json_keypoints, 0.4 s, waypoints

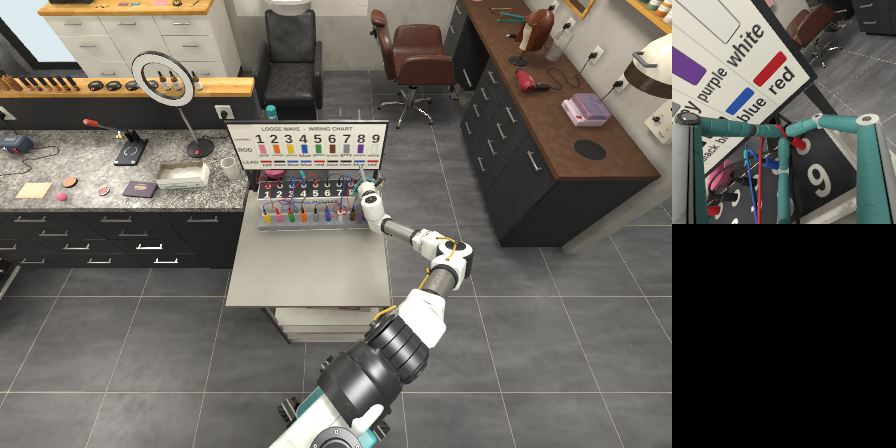R 623 -747 1032, 72 -56 -40, -46 3 -89, 7, tips 0 -9 168, 9 5 168, -9 5 168. Base. Head -42 57. Camera 25 -60 2043, 40 -35 -85, -66 -75 0
{"arm": {"points": [535.8, -679.3, 1080.2, 629.0, -747.0, 1043.9, 616.5, -746.1, 1020.1], "thumb": [0.0, -9.3, 167.8], "index": [8.6, 4.7, 168.0], "middle": [-9.1, 5.3, 167.6]}, "base": [0.0, 0.0, 0.000], "head": [-0.725, 1.003]}

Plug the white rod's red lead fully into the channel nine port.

{"arm": {"points": [535.5, -679.1, 1078.5, 627.0, -746.5, 1038.9, 617.7, -745.8, 1021.1], "thumb": [0.0, -5.4, 167.5], "index": [5.2, 3.1, 167.5], "middle": [-6.2, 4.1, 167.2]}, "head": [-0.723, 1.003]}
